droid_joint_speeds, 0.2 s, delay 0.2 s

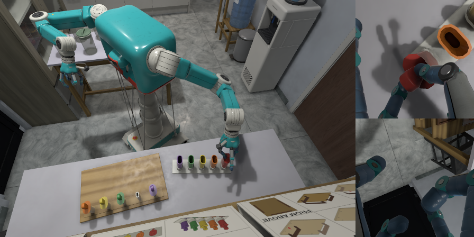R joints 78 51 -67 135 66 -85 97, 381 -109 993, 39 18 -90, 92 1 39, 57, tips 0 -50 123, 19 0 91, 0 20 123, -19 0 91. L joints -49 29 70 116 -120 87 -87, 20 706 908, 27 32 -91, 75 -66 -1, 5, tips 0 8 122, 77 0 121, 0 -10 122, -81 0 120. Torso joints 451. Base. Camera 433 824 1732, -38 -43 -82, -75 66 0

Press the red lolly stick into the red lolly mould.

[0.00, 0.01, 0.00, 0.00, 0.00, 0.00, 0.00, 0.55, 0.000, 0.000, 0.000, 0.000, 0.000, 0.000, 0.000, 0.000, 0.000, 0.000, 0.000, 0.000, 0.00, 0.00, 0.00, 0.01, 0.00, 0.00, 0.00, 1.00, 0.000, 0.000, 0.000, 0.000, 0.000, 0.000, 0.000, 0.000, 0.000, 0.000, 0.000, 0.000, 0.000, 0.000, 0.000, 0.00]
